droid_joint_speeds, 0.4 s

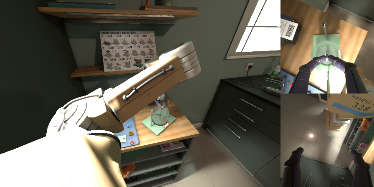R joints 170 19 -118 104 -84 71 69, 256 -203 426, 0 0 -100, 0 100 0, 126, tips 0 -74 146, 0 74 147. L joints 114 -6 112 98 64 0 -81, 448 481 141, 33 6 -94, 19 -98 0, 3, tips 0 9 145, 0 -10 146. Torso joints 536. Base. Head 61 31. Camera 63 79 569, 42 75 -52, 87 -49 0

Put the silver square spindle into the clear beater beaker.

[0.00, 0.00, 0.00, 0.00, 0.00, 0.00, 0.00, 0.00, 0.000, 0.000, 0.000, 0.000, 0.000, 0.000, -0.04, 0.01, 0.02, -0.01, -0.02, -0.04, 0.01, 1.00, 0.000, 0.000, 0.000, 0.000, 0.000, 0.000, 0.000, 0.000, 0.000, 0.000, 0.00, 0.00]
